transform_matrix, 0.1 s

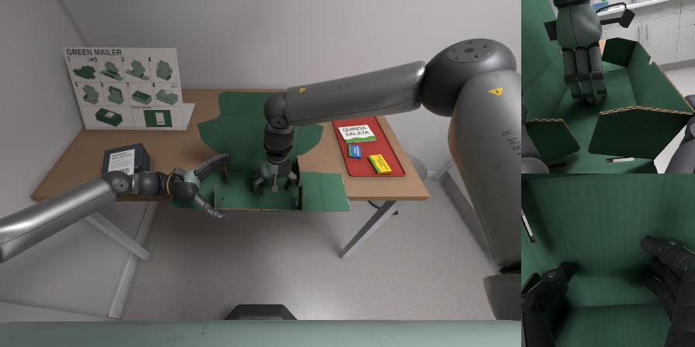R 530 -43 820, 3 1 -100, 2 100 1, 80, tips 0 -45 145, 23 41 145, 0 52 147, -23 45 146. L 488 101 879, -1 -100 -4, -96 2 -27, 126, tips 0 86 136, 23 -91 137, 0 -91 136, -23 -92 136. Base. Head 0 52. Camera 125 2 1406, 61 0 -79, 0 -100 0
right matrix: -0.999 0.018 0.034 0.530 0.018 1.000 0.005 -0.043 -0.034 0.006 -0.999 0.820; gripper: 0.080; thumb: 0.000 -0.045 0.145; index: 0.023 0.041 0.145; middle: 0.000 0.052 0.147; ring: -0.023 0.045 0.146
left matrix: -0.267 -0.964 -0.009 0.488 -0.038 0.020 -0.999 0.101 0.963 -0.267 -0.042 0.879; gripper: 0.126; thumb: 0.000 0.086 0.136; index: 0.023 -0.091 0.137; middle: 0.000 -0.091 0.136; ring: -0.023 -0.092 0.136
base: 0.000 0.000 0.000
head: -0.003 0.909

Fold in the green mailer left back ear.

right matrix: -0.999 0.021 0.039 0.529 0.021 1.000 -0.007 -0.046 -0.039 -0.006 -0.999 0.807; gripper: 0.079; thumb: 0.000 -0.046 0.145; index: 0.023 0.044 0.147; middle: 0.000 0.051 0.146
left matrix: -0.238 -0.971 -0.009 0.491 -0.039 0.019 -0.999 0.099 0.971 -0.237 -0.042 0.873; thumb: 0.000 0.085 0.138; index: 0.023 -0.088 0.137; middle: 0.000 -0.089 0.137; ring: -0.023 -0.090 0.137
